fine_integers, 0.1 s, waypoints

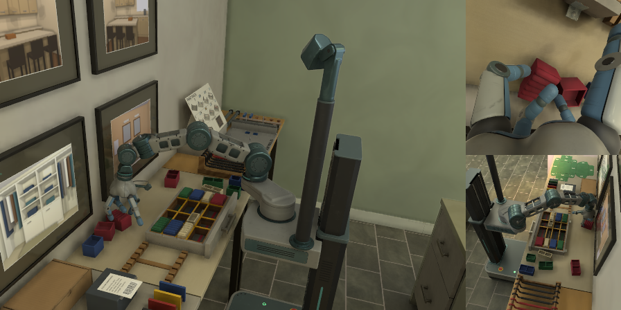R 672 152 841, 7 13 -99, 42 89 15, 71, tips 0 -45 157, 127 0 135, 0 45 157, 18 0 126. Base. Camera -83 1344 1749, 22 -88 -41, -96 -28 7
67183,15213,84109,6806,30227,2251,7092,0,-4500,15729,12714,0,13492,0,4492,15706,1843,0,12558,0,0,0

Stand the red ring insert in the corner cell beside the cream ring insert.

67201,15142,82763,6876,30235,2269,7102,0,-4521,15733,12755,0,13451,0,4509,15694,1826,0,12569,29,0,-4
